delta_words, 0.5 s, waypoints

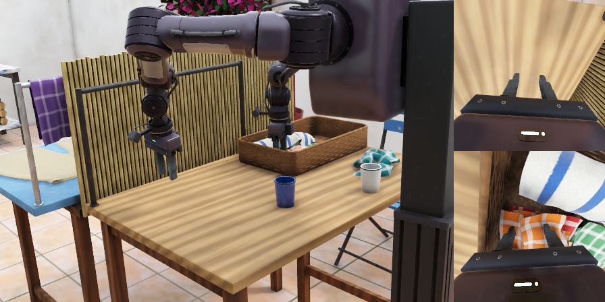R 155 547 1694, 0 100 0, 42 0 91, 60. L -190 471 1354, 4 99 16, -67 -9 73, 42. Camera 583, -2 29 96, 100 5 0

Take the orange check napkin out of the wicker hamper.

R right 0 tipaway 0 close 13 L right 0 tipaway 0
